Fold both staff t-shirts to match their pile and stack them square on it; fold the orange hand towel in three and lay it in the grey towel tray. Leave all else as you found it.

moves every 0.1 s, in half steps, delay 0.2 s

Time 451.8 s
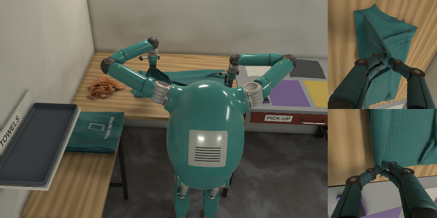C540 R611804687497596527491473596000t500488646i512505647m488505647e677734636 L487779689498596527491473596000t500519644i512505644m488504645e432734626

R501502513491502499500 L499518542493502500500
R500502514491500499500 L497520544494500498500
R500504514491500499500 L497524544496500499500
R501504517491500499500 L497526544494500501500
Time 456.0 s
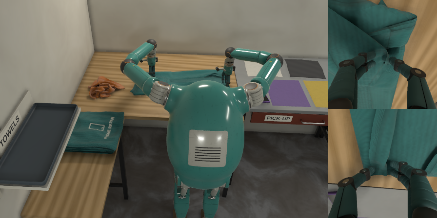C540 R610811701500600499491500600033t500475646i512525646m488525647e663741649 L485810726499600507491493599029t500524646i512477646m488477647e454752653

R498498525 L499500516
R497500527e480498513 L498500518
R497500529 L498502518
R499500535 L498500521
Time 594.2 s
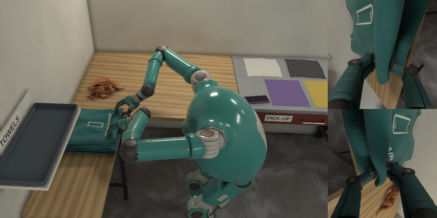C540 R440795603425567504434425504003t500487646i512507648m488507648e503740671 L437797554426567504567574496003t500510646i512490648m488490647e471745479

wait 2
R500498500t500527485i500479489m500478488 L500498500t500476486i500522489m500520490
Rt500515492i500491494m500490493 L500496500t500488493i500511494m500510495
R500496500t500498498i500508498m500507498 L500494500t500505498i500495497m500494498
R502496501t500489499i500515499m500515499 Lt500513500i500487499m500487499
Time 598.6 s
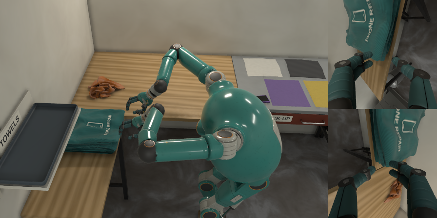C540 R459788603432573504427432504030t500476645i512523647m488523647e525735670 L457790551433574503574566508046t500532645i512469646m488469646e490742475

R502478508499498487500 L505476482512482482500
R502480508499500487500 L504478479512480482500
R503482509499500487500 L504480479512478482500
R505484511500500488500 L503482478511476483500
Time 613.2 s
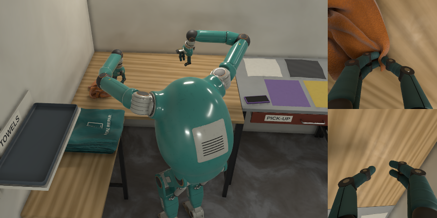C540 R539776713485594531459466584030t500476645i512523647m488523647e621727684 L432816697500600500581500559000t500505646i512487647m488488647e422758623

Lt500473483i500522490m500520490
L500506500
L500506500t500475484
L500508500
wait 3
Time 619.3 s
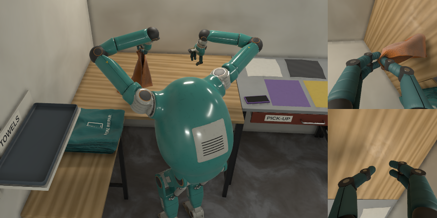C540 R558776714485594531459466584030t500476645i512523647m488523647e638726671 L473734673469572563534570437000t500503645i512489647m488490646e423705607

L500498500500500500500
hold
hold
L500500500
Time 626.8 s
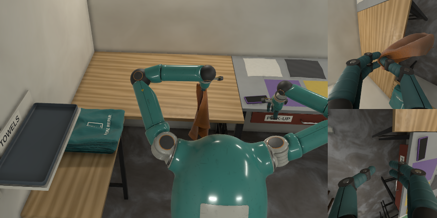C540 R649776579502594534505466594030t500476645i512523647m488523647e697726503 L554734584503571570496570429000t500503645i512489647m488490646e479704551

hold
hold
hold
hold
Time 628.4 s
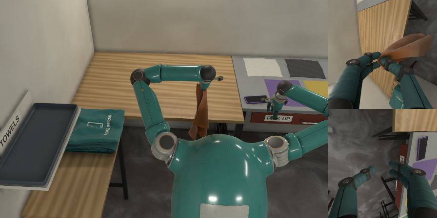C540 R649776579502594534505466594030t500476645i512523647m488523647e697726503 L554734584503571570496570429000t500503645i512489647m488490646e479704551

hold
hold
hold
hold
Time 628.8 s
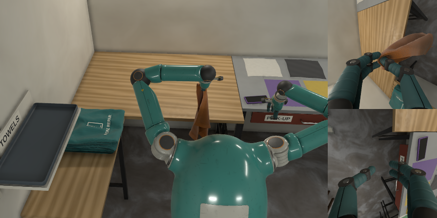C540 R649776579502594534505466594030t500476645i512523647m488523647e697726503 L554734584503571570496570429000t500503645i512489647m488490646e479704551

hold
hold
hold
hold
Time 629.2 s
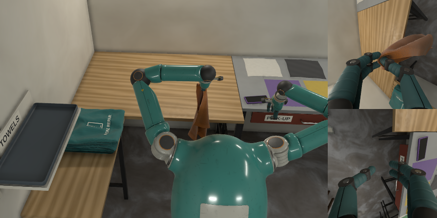C540 R649776579502594534505466594030t500476645i512523647m488523647e697726503 L554734584503571570496570429000t500503645i512489647m488490646e479704551

hold
hold
hold
hold
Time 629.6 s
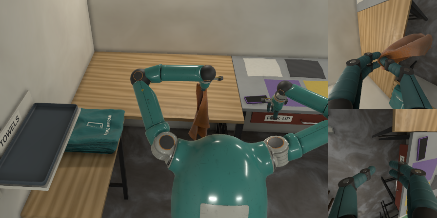C540 R649776579502594534505466594030t500476645i512523647m488523647e697726503 L554734584503571570496570429000t500503645i512489647m488490646e479704551

hold
hold
hold
hold
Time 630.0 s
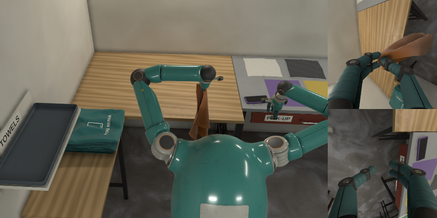C540 R649776579502594534505466594030t500476645i512523647m488523647e697726503 L554734584503571570496570429000t500503645i512489647m488490646e479704551

hold
hold
hold
hold
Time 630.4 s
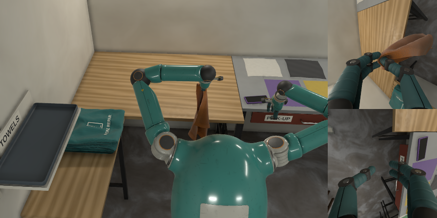C540 R649776579502594534505466594030t500476645i512523647m488523647e697726503 L554734584503571570496570429000t500503645i512489647m488490646e479704551

hold
hold
hold
hold
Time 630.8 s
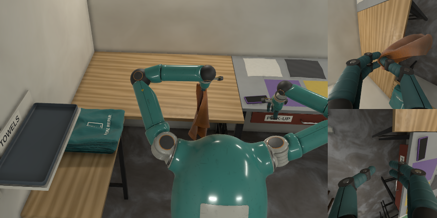C540 R649776579502594534505466594030t500476645i512523647m488523647e697726503 L554734584503571570496570429000t500503645i512489647m488490646e479704551

hold
hold
hold
hold
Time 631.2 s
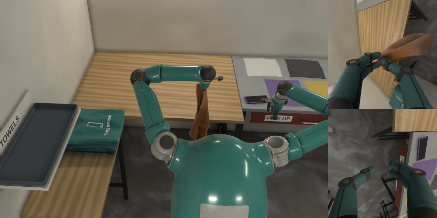C540 R649776579502594534505466594030t500476645i512523647m488523647e697726503 L554734584503571570496570429000t500503645i512489647m488490646e479704551

hold
hold
hold
hold
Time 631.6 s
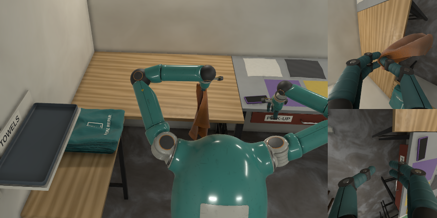C540 R649776579502594534505466594030t500476645i512523647m488523647e697726503 L554734584503571570496570429000t500503645i512489647m488490646e479704551

hold
hold
R493504503499502504500t500495500i500505500m500505500 L499502502498496496500
R487510506500504512500t500486500i500514500m500514500 L498504506496492495500
R484514506500504514500t500481500i500519500m500519500 L497504508494490494500
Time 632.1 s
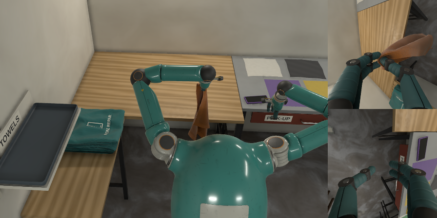C540 R648777579501594534506466594031t500475645i512524647m488524647e697726503 L554734584503571570498570429000t500503645i512489647m488490646e479705551

R484514506500504514500 L498504506494488491500
R483514508500504514500t500491500 L498504506494488491500
R480514508499504516500 L497504508494488491500
R481516507499504516500i500502500 L497506508494488491500
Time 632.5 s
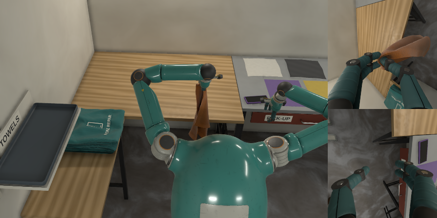C540 R645779581493594534511467594065t500458645i512540647m488540647e697727504 L554735585502574567507567426000t500503645i512489647m488490646e479705552

R481516507499506516500 L497506508492486490500
R478516507501506517500 L497506508492486490500
R477518506500506519500 L497506508492486490500
R477518506498506521500 L497506508492484490500
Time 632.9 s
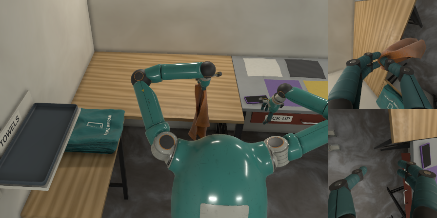C540 R640783583482592534520469593069t500456645i512543647m488542647e697728504 L553736587501578563520562424000t500503645i512489647m488490646e479707553

R476518508500504522500 L497506508492484490500
R475518505500504522500 L496506509493484488500
R475518505501506520500 L496506509492484487500
R475518505498508521500 L496506509492482487500
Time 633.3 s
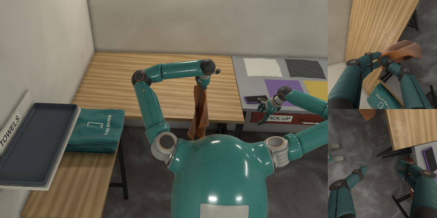C540 R635787584471589534526473593069t500456645i512543647m488542647e698730505 L552738589499581559532556423000t500503645i512489647m488490646e480708554

R473520504499506523500 L498506511491482489500
R473520504499506523500 L498506511491482489500
R473520504500508522500 L496506509490482486500
R472518506500508522500 L494506508490482486500
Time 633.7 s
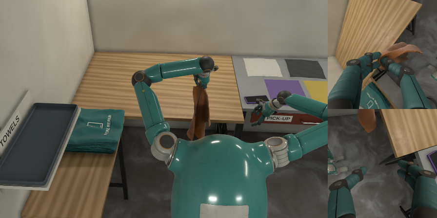C540 R628791585457583535536480591070t500456645i512543647m488542647e698731505 L552739591499585552548546425000t500503645i512489646m488490646e480709555

R472518503499506523500 L494508508492482487500
R472518503501506524500 L496508509492482487500
R473520501501508524500 L498506511490480486500e496502499
R471520500503506521500 L496506509491480489500
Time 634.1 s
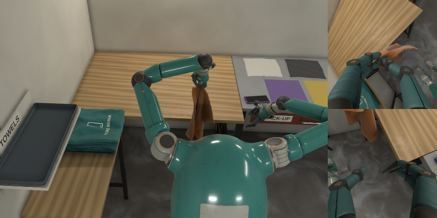C540 R623794586447576537542486590070t500456645i512543647m488542647e698734506 L551741592501588547560537429000t500503645i512490646m488490646e479711555

R469518499507506519500 L496506509491478492500
R469518499510506518500 L497508508493476493500
R471518500510506518500 L497506508493476493500
R471518497510506518500 L497506508493478493500
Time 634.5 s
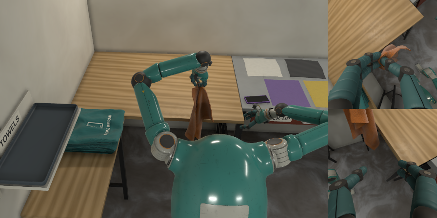C540 R616798586438566542548490587070t500456645i512543647m488542647e698737507 L550742594501591541574527438000t500503645i512490646m488490646e480711556

R471516497511508517500 L497506508493478493500
R476514496510506514500 L498506506494480494500
R477510495507502512500 L498504506495484497500
R480512494505502511500 L497504505495486497500
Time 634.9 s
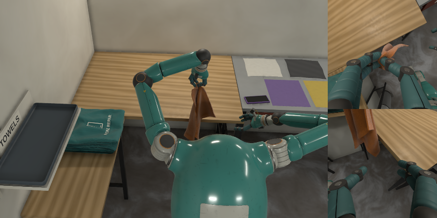C540 R610802586432554550554490584070t500456645i512543647m488542647e698740509 L549744596499593536584520450000t500503645i512490646m488490646e481712557

R477512495507504512500e507560493 L497504505496486495500e500500500
R476514493507506512500 L497504505496484495500
R473512494507506514500 L498502506494482494500
R476512496509508515500 L498504506493480496500
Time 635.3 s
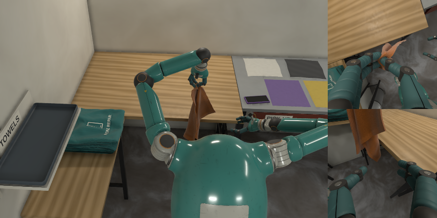C540 R605804585429547553556491583070t500456645i512543647m488542647e699750509 L549745597498594533590516459000t500503645i512490646m488490646e482712557

R476514496511506517500 L498506506493480496500
R474514495511506517500 L498506506493480493500
R473514494509506515500 L498506506493480493500
R474512492509506515500 L498504506494480494500
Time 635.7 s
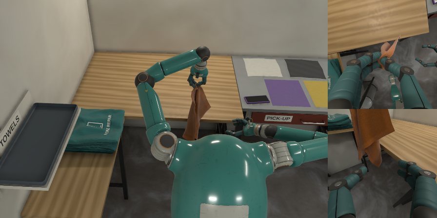C540 R599807584427533560561493579070t500456645i512543647m488542647e699771503 L548746598498596527596510474000t500503645i512490646m488490646e483713558

R476512493510506514500 L498504506494480494500e502486494
R476512493508506513500 L497504505494482494500
R477512492507506514500 L497502505494482494500e501490496
R477510492507504514500 L497506505493482496500
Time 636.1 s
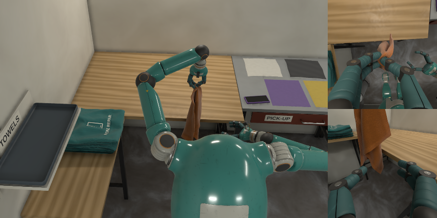C540 R594810583427521564565495576070t500456645i512543647m488542647e693790496 L548747599498597522599504488000t500503645i512490646m488490646e483712557

R477510492507504512500 L498504506495484497500
R478508493507504512500 L499504504496484495500
R479508491507504512500 L498504503496484495500
R481508492507504512500 L498502503496486495500
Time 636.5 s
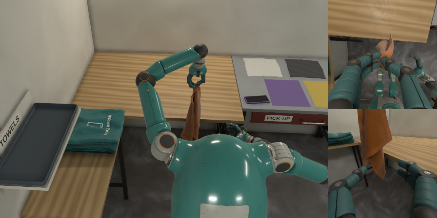C540 R589812581427512567567497574070t500456645i512543647m488542647e686803490 L548748600499598519600501499000t500503645i512490646m488490646e484712557

R483508493505506511500 L498502503495486497500
R483506493506504509500 L498502503495488497500
R486506493504504508500 L498504503497490498500
L499502502498494499500
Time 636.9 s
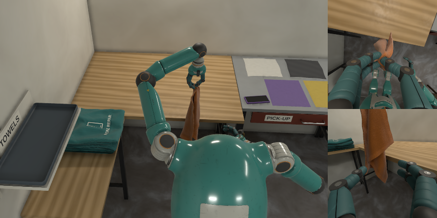C540 R585813580429503570570499571070t500456645i512543647m488542647e679812484 L547748601500599515599498510000t500503645i512490646m488490646e484713558

hold
R500500500
hold
hold
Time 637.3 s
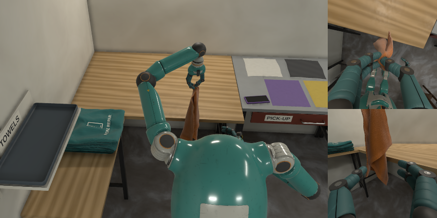C540 R584814579430500571571500570070t500456645i512543647m488542647e677814483 L547749601500599514599498514000t500503645i512490646m488490646e484713558

hold
hold
hold
hold
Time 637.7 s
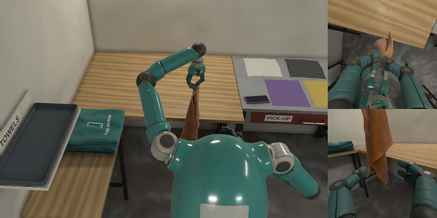C540 R584814579430500571571500570070t500456645i512543647m488542647e677814483 L547749601500599514599498513000t500503645i512490646m488490646e484713558

hold
R500500500500498500500 L500500500500504500500
R501498498 L498500499500510500500
R501498498498498499500 L497500498500512500500
R502498497499498497500 L498500496501512503500
R502498497499496497500 L499500497501514503500
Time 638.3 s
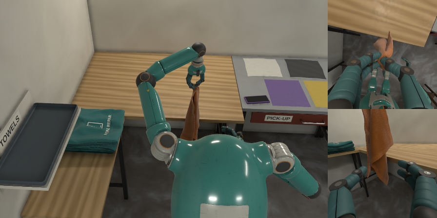C540 R584813579429501570570500571070t500456645i512543647m488542647e678813483 L547749601501599514600498508000t500503645i512490646m488490646e484713558

R503498499498496499500 L499500497501516503500
R503498499497498498500 L497500498499516502500
R501498498497498498500 L497498498499516502500
R502498497499496497500 L498498496501516503500
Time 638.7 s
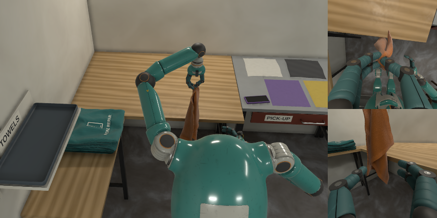C540 R585813578427503568569500573070t500456645i512543647m488542647e680811485 L546749600501599514600500495000t500503645i512490646m488490646e483714558

R502498497499496497500 L498500496501516503500
R502496497497496498500 L498500496501518503500
R502496497497496498500 L497500498501518503500
R502496497 L497500498501518503500
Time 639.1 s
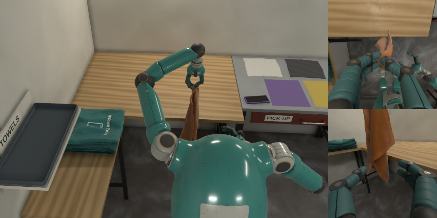C540 R585812578425506566566500575070t500456645i512543647m488542647e683807487 L546749600501599514598502482000t500503645i512490646m488490646e483714558

R502496497499496497500 L498500496501520503500
R502496497498496496500 L496498495501520503500e495496497
R502496497497496498500 L496500495501520503500
R502496497497496498500 L498500496501520503500
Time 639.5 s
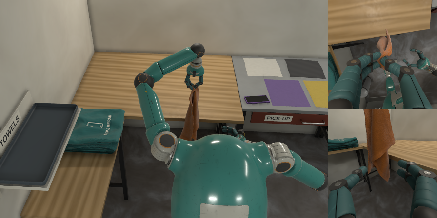C540 R585812577424508564564499576070t500456645i512543647m488542647e686804489 L545749599501599514595504468000t500503645i512490646m488490646e482714558

R502494497498496496500 L497500498499520502500
R501494496498496496500 L497500498499522502500
R501496496497496498500 L496500495499522504500
R502496497497496498500 L496498495499522504500
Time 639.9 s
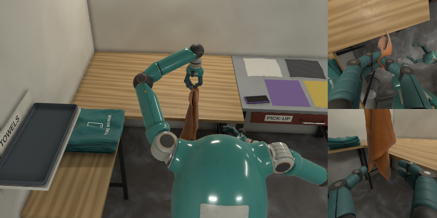C540 R586811576422511562562499578070t500456645i512543647m488542647e689800491 L544749598502599514589505455000t500503645i512490646m488490646e480715557

R502494497498496496500 L498498496501522503500
R501494496498496496500 L498500496501522503500
R502494494498496496500 L498500496501524503500
R502494494497496498500 L498500496501524503500
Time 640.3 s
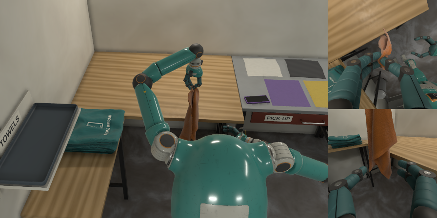C540 R586810575421514560560500580070t500456645i512543647m488542647e691795494 L544749597501599514581507441000t500503645i512490646m488490646e480715557

R501494496497496498500 L496500495501522503500
R501494496498494496500 L496500495499522504500
R501492496498494496500 L498500496499524504500
R501492496498496496500 L498500496501524503500e495496497
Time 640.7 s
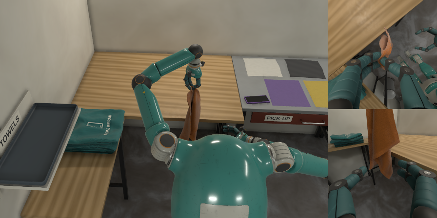C540 R586808574419517557557500582070t500456645i512543647m488542647e693790496 L543749596501599514569509428000t500503645i512490646m488490646e479716557

R501494496498496496500 L498500496501522503500
R499494494498496496500 L496498495501522503500
R499492494498496496500 L498500496501522503500
R499490494498496496500 L498500496501522503500
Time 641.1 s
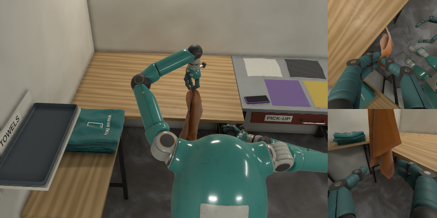C540 R586807573418520553555500584070t500456645i512543647m488542647e695785499 L542749595502599514554511416000t500503645i512490646m488490646e478715557

R501492496496496495500 L498500496499524504500
R499492494496496495500 L498500496499524504500
R499492494498496496500 L498500496501522503500
R499492494498496496500 L498500496501520503500
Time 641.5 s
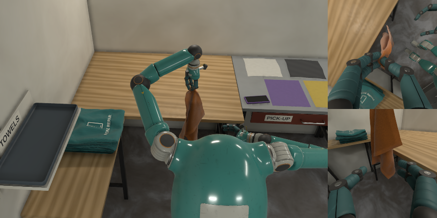C540 R586805572417524551552500585070t500456645i512543647m488542647e697779502 L542749595501599514540512409000t500503645i512490646m488490646e477716557

R501490496498496496500 L498498496501520503500
R501490496498496496500 L498498496501522503500e496488492
R499492494498496496500 L498500496501522503500e495482489
R499490494498496496500 L498500496501520503500
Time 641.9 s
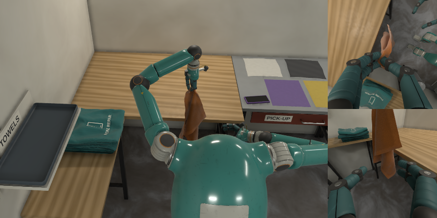C540 R586803570417528548550500587070t500456645i512543647m488542647e698773504 L541749594501599514523513404000t500503645i512490646m488490646e477716556

R499490494498496496500 L498498496501518503500
R499492494498496496500 L498500496501518503500
R499492494498496496500 L499500497501518503500
R498490496498496496500 L499500497501518503500
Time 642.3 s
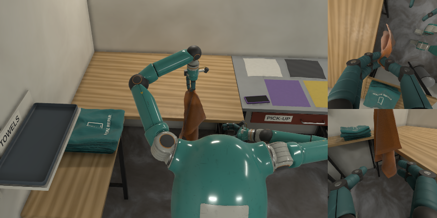C540 R585801569416530545547500588070t500456645i512543647m488542647e698768506 L541749593501599514510514402000t500503645i512490646m488490646e476715555

R498492496498496496500 L499500497501518503500
R499492494 L498500496501518503500
R499492494499498497500 L498500496499516502500
R501492496498496496500 L498500496499514502500
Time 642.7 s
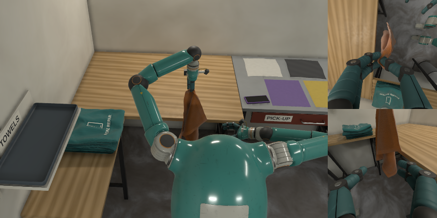C540 R585799568416533543545500589070t500456645i512543647m488542647e698763508 L541749592501599514495514401000t500503645i512489646m488490646e475715556

R499492497498496496500 L498500499501514503500
R498492496 L498500499501514503500
R498494496499498497500 L499500497501514503500e498494496
R498494496 L499498497499514502500
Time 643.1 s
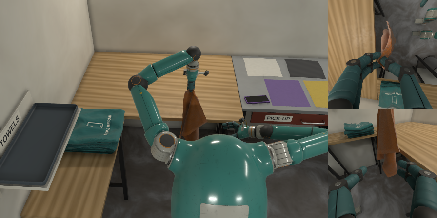C540 R585798567416535541543500590070t500456645i512543647m488542647e698758510 L540749592501599514486514402000t500503645i512489646m488490646e475716556

R498494496498498499500e499472509 L499498497499512502500
R499496497498498499500e497476508
Re498490503
hold
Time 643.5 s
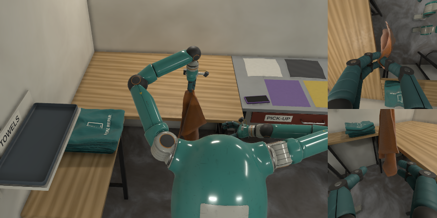C540 R584796567416537539542500591070t500456645i512543647m488542647e698753511 L540749591501599514478514403000t500503645i512489646m488490646e475715555

hold
hold
hold
hold
hold
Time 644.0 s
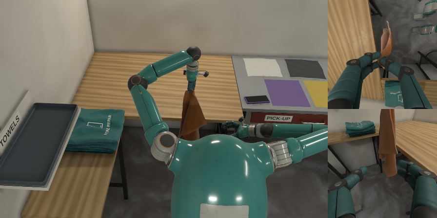C540 R584797566416537539542500591070t500456645i512543647m488542647e698754511 L540749591501599514478513403000t500503645i512489646m488490646e475715555

hold
hold
hold
hold
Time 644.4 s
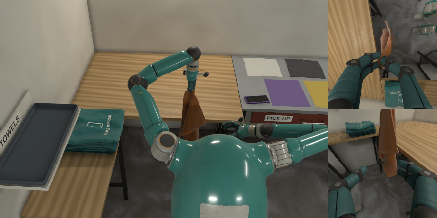C540 R584797566416537539542500591070t500456645i512543647m488542647e698754511 L540749591501599514478513403000t500503645i512489646m488490646e475715555

hold
hold
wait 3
R500496512500496500500t500504500i500496500m500496500
R498494525498492499500t500512500i500488500m500488500
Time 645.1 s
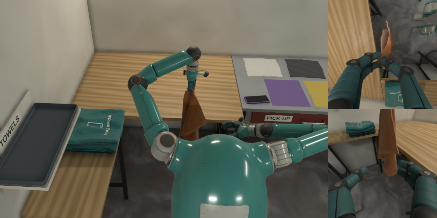C540 R584797566416537539542500591070t500456645i512543647m488542647e698754511 L540749591501599514478513403000t500503645i512489646m488490646e475715555

R497492529498492499500t500506500i500496500m500496500
R498492528500492500500t500501500
R498492525500492500500t500504500i500495500m500496500
R497492529501490498500t500511498i500491499m500491499
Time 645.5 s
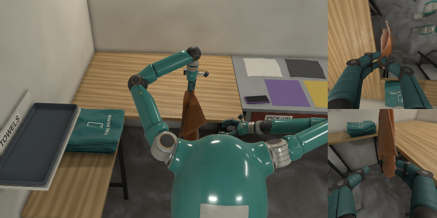C540 R584795572413537534536500593056t500463646i512537647m488536647e694742519 L540749592501599514478513403000t500503645i512489646m488490646e475715555

R496494536499488497500t500504500i500496500m500496500
R494494539498486499500t500507499i500494499m500494499
R491494539498484499500t500498501i500501500m500500501
R490496537499482497500
